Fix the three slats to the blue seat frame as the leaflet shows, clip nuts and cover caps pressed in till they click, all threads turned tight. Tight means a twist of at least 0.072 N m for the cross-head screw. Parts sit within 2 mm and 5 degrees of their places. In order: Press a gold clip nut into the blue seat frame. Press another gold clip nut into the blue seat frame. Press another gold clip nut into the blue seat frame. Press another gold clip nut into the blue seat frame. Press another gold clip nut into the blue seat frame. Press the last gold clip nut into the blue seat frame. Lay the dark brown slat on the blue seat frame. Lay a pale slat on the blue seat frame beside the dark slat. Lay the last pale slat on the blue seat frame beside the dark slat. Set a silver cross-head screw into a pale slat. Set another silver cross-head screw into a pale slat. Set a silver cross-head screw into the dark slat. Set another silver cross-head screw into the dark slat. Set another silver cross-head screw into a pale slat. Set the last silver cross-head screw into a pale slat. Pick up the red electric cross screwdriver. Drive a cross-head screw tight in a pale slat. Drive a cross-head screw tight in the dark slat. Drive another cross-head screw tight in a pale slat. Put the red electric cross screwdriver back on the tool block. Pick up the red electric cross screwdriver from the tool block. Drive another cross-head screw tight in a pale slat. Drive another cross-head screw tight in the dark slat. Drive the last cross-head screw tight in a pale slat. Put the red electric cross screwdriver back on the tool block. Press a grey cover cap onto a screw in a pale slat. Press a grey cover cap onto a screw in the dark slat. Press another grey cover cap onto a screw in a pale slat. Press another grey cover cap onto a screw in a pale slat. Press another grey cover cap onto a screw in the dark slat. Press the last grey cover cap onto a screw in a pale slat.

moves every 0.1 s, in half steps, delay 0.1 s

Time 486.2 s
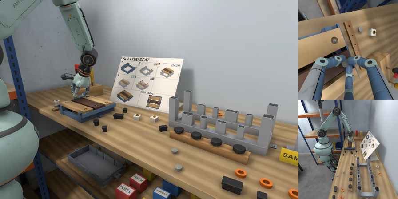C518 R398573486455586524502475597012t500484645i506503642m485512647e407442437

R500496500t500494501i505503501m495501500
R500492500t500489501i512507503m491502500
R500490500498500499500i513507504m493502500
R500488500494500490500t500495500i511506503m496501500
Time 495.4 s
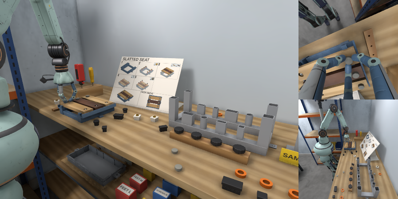C518 R389574474501600500501500600019t500484646i516509646m484509646e386433436

Rt500492501i506504501m496502501
Rt500493501m496502501
Rt500495501i505503501
Ri503502501
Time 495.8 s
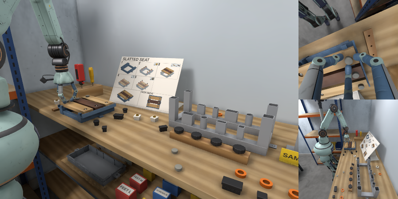C518 R389574474500600500501500600031t500476646i521512646m481511646e386433436

R500500500t500503499i497498499m503498499
R500498500t500507498i492496497m508495497
R500494500t500510497i489494496m511494496
R500486500
R498480499t500505499i494497498m506497498
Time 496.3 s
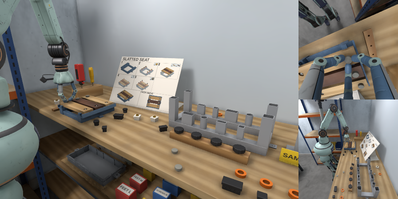C518 R389573474500600500501500600012t500485644i512507643m489506643e386432435

R497484501t500503499i496498499
R497492501t500503499m503498499
R499498502t500498504i504502505m496502505
Rt500498504i504502505m496502505
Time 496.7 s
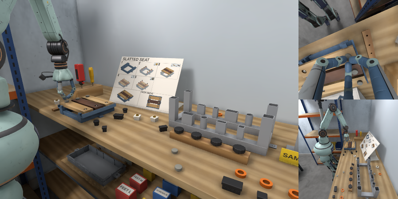C518 R389570474501600500501500600005t500488643i509505642m493505642e385431433

Rt500499503i502501504m498501504
R500502500t500503500i498498501
Rt500504498i497498498m504498498
R500504500t500502500i498499500m501499500
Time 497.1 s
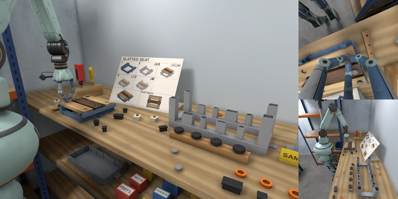C518 R389571474501600500501500600010t500487646i512507647m490506647e385431433

R500506500t500502499i496498498m504497498
R500510500t500505498i493496496m507496496
R500514500t500499500i501500500m499500500
R500516500i502501502m497502502
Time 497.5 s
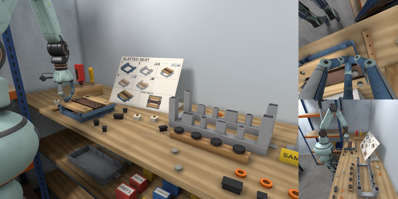C518 R389572474500600500501500600000t500491645i507504644m494503644e385432434

R500520500t500497502m496502502
R500524500t500497503i503502503m495503503
R500526500m494503503
Rt500496504i504503504m494504504
Rt500495504i505503504m493504504
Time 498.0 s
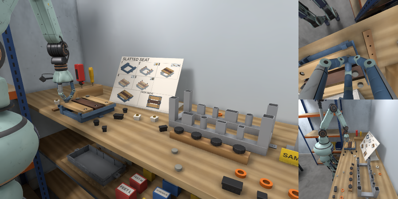C518 R389573474501600500501500600001t500491644i507505644m493504644e385433435

Rt500494504i506503504
R501522503t500486504i512506504m486507504
R501510503t500475504i522512504m476513504
R502498501t500472504i525514504m474514504
R513488493t500489500i526514504m474514504
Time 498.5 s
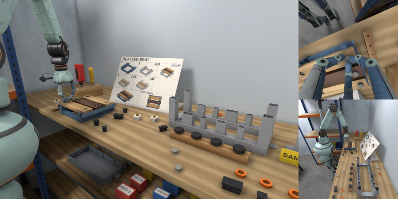C518 R389573474500600499501501600027t500475649i517510647m482510647e385433435

R528480480t500502498i504502499m497502499
R554486460t500507498i495497498m507497498
R581492442499502502500i492495498m509495498
R598496431i494497499m506497499
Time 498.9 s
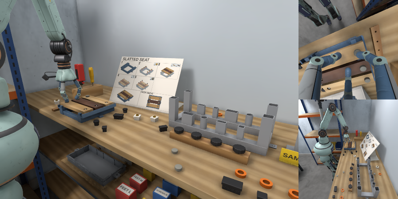C518 R400570466500600500501500600041t500473647i526514647m475515647e391429428

R602498426500502500500m503498500
R606500424501502498500
R607500422
R610500421498502499500
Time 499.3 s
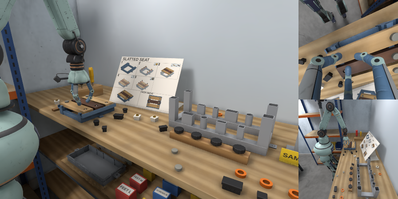C518 R419569452500600500502500600037t500474647i522513646m477513647e399428422

R609502423498504499500
R606502424
R606500424
R607500422499502497500
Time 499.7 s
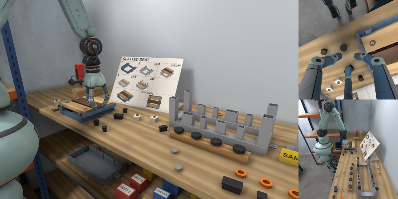C518 R442569435499600500504500600036t500474647i522513646m478513647e410428414

R609500423
R609500423498502499500
R609500423498504499500
R608500425
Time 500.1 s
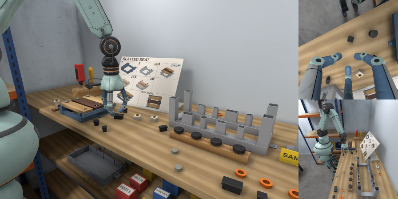C518 R465569418499600500505500600036t500474647i522513646m478513647e422431405

R609500423
R609500423498502499500
R609500423
R609500423499502497500
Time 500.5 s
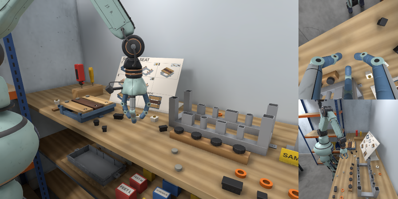C518 R488569401499600500507500600036t500474647i522513646m478513647e433437397

R608502425499502497500
R601502428
R595504432498502499500
R574510448
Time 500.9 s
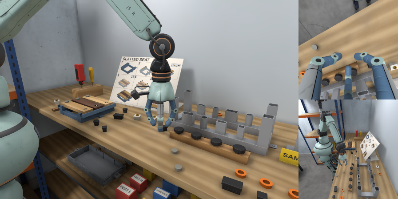C518 R513570383499600500509500600036t500474647i522513646m478513647e447450386

R549518464499502497500
R527530482
R510538494
R503528499
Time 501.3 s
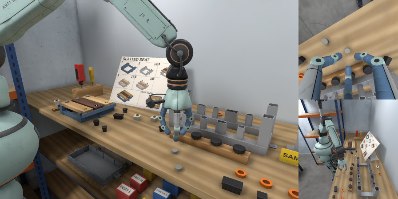C518 R520575378500600500509500600036t500474647i522513646m478513647e452456383

R500510500500500500500
hold
hold
R498514499
R496530498500502500500
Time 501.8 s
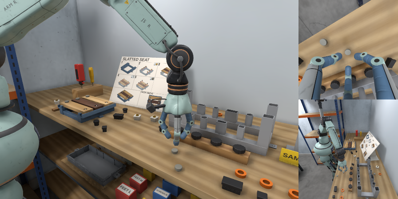C518 R520577378500600500509500600036t500474647i522513646m478513647e453459383

R495540497
R496542498
R496534498
R500520500
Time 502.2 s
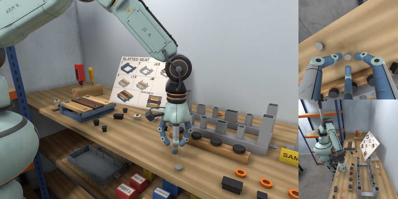C518 R519585378500600500510500599036t500474647i522513646m478513647e455463383

R500508500
hold
Rt500506500i495497500m506497500
Rt500512500i490494500m511494500
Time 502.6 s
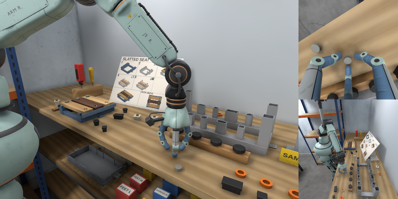C518 R519587378500600500510500599036t500474647i522513646m478513647e456464383

Rt500512500i490494500
Rt500503499i496498499m504497498
Rt500505497i493496496m508495496
Rt500508495i489494493m511493493
